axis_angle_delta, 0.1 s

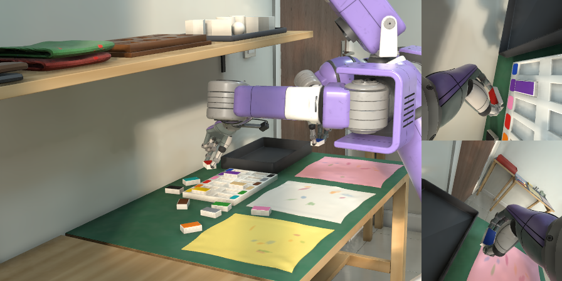R 455 -389 70, 0 1 -100, -2 -100 -1, 42, tips 14 18 124, 24 74 125, 6 74 125, -10 43 56. L 633 -25 63, 28 35 -89, -79 61 0, 26, tips 15 -18 124, 15 -74 125, 6 -45 63, -10 -43 56. Base. Camera -379 1435 544, 55 -80 -23, -83 -56 -3

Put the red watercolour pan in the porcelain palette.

right position: 0.0 0.0 0.0; gripper: 2.7; thumb: 0.1 1.2 -0.2; index: 0.0 -0.5 0.0; middle: 0.0 -0.7 -0.2; ring: 0.0 0.0 0.0
left position: -1.2 1.0 -0.2; rotation: 0.05 0.01 1.00 9.0; gripper: 1.1; thumb: 0.0 -1.2 -0.2; index: 0.1 1.2 -0.2; middle: 0.0 0.0 0.0; ring: 0.0 0.0 0.0
